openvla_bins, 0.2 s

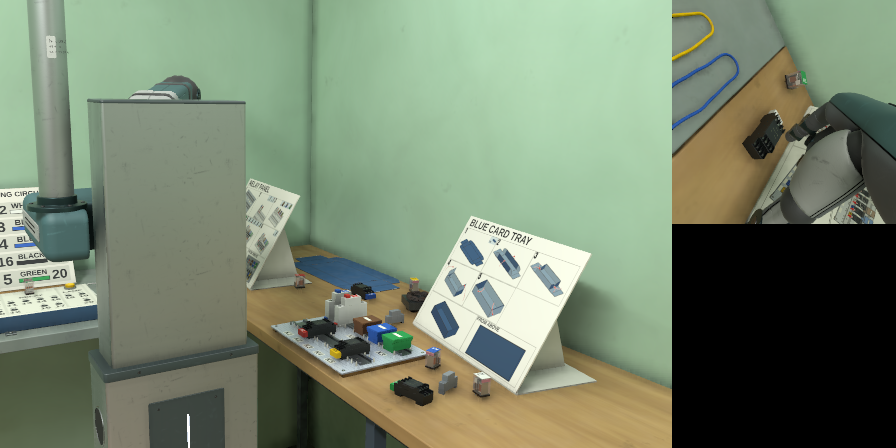R -371 88 2027, 33 88 33, -49 -14 86, 65, tips 15 -8 124, 15 100 125, 6 44 74. Base. Camera 556, 2 -98 -19

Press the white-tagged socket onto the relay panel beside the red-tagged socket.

128 128 128 129 128 128 174 128 128 128 128 128 128 128 128 128 162 128 128
